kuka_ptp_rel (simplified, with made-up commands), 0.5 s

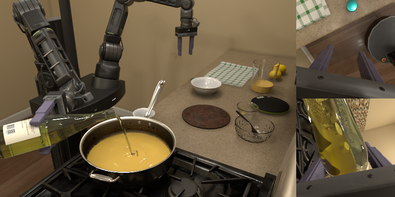R joints -19 7 -45 126 -141 64 58, 499 -593 1112, 49 -87 -3, -3 -5 100, 77. L joints -35 0 -54 96 -19 79 125, 413 420 1055, 0 0 -100, -62 -78 0, 55. Torso joints 518. Camera 1029 -922 1483, -49 76 -44, 84 54 -2

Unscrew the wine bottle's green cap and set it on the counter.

R: PTP_REL {A1 -0.22, A2 -0.36, A3 0.07, A4 -0.10, A5 0.20, A6 0.05, A7 -1.33}
R: GRIP(66.4)
